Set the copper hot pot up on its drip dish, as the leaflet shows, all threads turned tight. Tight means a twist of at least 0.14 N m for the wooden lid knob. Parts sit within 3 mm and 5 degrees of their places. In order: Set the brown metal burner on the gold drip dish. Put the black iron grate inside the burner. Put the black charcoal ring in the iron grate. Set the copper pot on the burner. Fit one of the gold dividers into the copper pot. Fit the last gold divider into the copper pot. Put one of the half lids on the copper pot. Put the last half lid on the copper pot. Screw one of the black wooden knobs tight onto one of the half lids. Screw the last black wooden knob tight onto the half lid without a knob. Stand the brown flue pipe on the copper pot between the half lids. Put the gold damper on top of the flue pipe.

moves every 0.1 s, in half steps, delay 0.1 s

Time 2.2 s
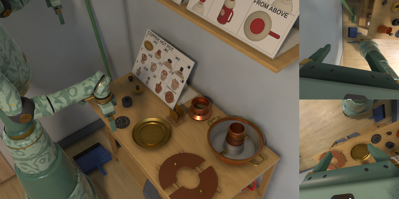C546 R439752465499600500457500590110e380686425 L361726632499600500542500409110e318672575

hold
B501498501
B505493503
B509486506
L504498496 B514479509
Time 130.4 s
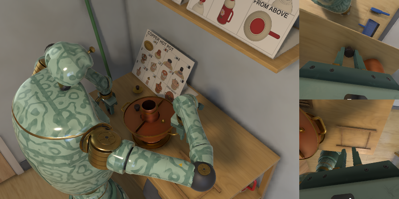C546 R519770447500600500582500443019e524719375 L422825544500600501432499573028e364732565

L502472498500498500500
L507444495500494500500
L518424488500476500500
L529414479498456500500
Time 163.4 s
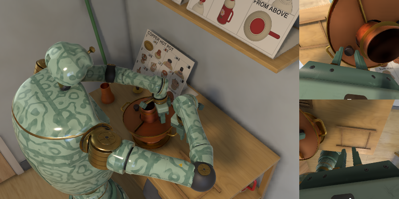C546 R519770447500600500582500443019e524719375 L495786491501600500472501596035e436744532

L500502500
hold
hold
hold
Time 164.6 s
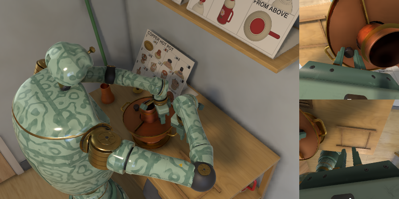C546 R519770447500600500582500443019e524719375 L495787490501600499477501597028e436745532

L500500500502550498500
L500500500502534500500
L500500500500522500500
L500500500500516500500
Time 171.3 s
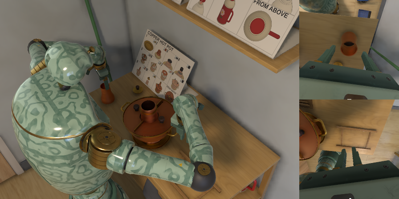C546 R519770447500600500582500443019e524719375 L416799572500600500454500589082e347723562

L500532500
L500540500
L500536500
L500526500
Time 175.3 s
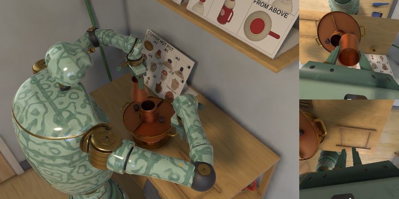C546 R519770447500600500582500443019e524719375 L472746510499600501454499589056e421710560

L540498454
L526500471
L512500487
L502498496
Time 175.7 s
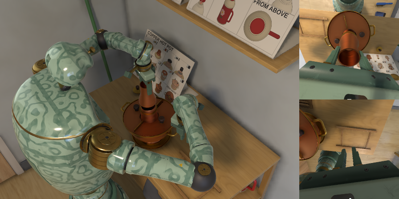C546 R519770447500600500582500443019e524719375 L480745501500600501454499589056e432709552

hold
L498498500
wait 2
L498518502e498524500
L496536502
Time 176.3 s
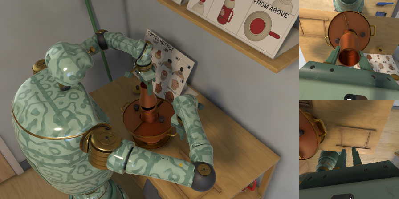C546 R519770447500600500582500443019e524719375 L480745501500600500454500589056e432709552

L496534502
L498524502502500498500
L500520500
L498518498500500500500
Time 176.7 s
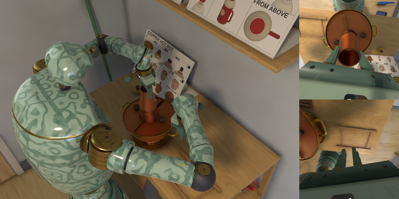C546 R519770447500600500582500443019e524719375 L480752502501600501454499589056e431716552

L498518500
L498518500
L500510500
hold
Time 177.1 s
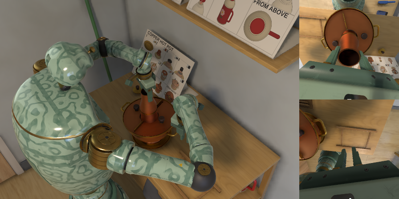C546 R519770447500600500582500443019e524719375 L480757502501600501454499589056e431719552

hold
L498504498500500500519
hold
hold
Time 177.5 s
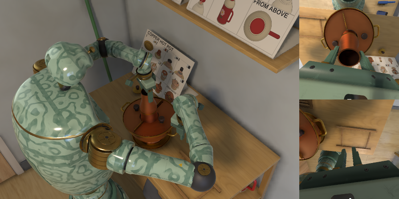C546 R519770447500600500582500443019e524719375 L480757501500600501454499589074e431720552

hold
L498494500
L500472500
L498448504
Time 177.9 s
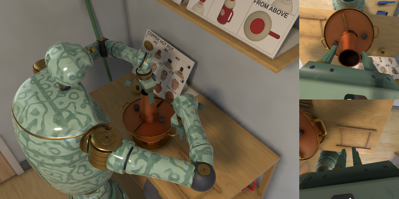C546 R519770447500600500582500443019e524719375 L480756501500600501454499589075e431719552

L493432521500494500500
L487432545500488500500e475448525
L481454572500480500500
L477484592500476500500
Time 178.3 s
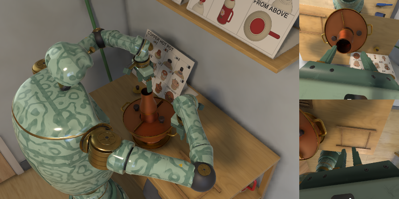C546 R519770447500600500582500443019e524719375 L478743508501600501449500586075e428708555

L476512598500474500500
L477534594500474500500
L480554584500476500500
L483568575500480500500e448562516
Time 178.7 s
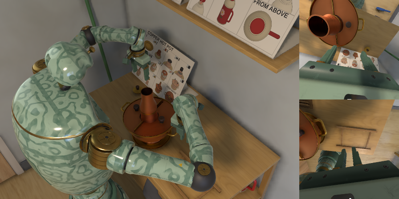C546 R519770447500600500582500443019e524719375 L473747529501600500433500574075e414710564

L484578571502482500500e453566509
L484580569502482500500e455562503
L484578567500482500500
L484578567500482500500
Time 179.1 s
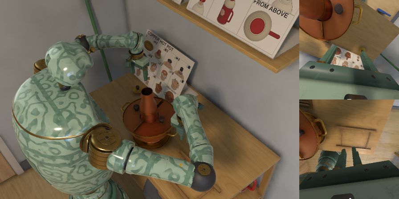C546 R519770447500600500582500443019e524719375 L469764545500600500423500564075e403723566

L484580567502482500500
L484580567502482498500
L484580567500482498500
L484580567500482498500
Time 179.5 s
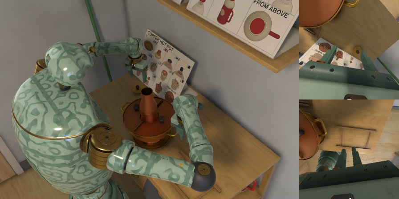C546 R519770447500600500582500443019e524719375 L466782559500600500415500552075e395734565

L486580567502482498500
L486578565502482498500
L487576563500482500500
L487574561500484500500
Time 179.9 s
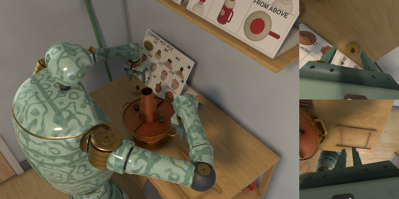C546 R519770447500600500582500443019e524719375 L462800574500600499408500540075e391741562

L490562551502488498500
L492546537502490498500
L495526522502492498500
L501512512
